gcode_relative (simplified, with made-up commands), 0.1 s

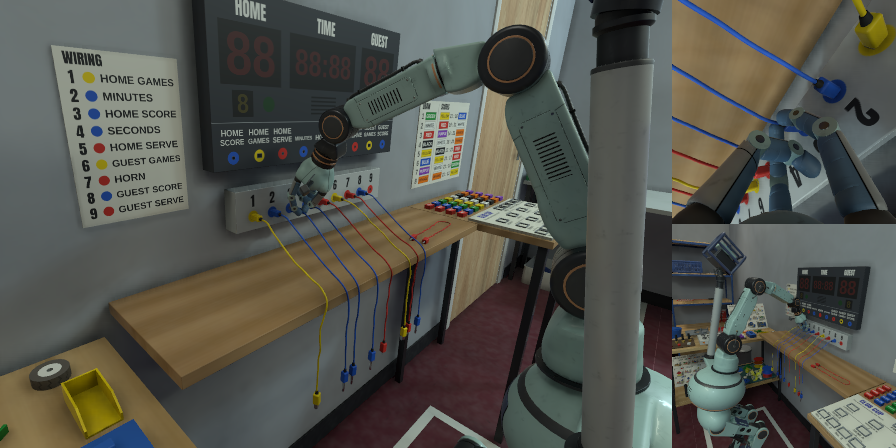R 581 83 990, 48 -1 -88, 88 0 48, 17, tips 0 28 100, 9 -6 144, -9 -6 144. Base. Camera -92 719 1262, 62 -72 -32, -75 -67 5

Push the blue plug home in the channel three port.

G91 G1 X2.6 Y-0.1 Z0.8 A0.0 B0.0 C0.0 S13.1
M100 (thumb) 0.0 -0.7 -1.0
M100 (index) 1.9 -0.5 0.5
M100 (middle) -1.6 0.5 1.5
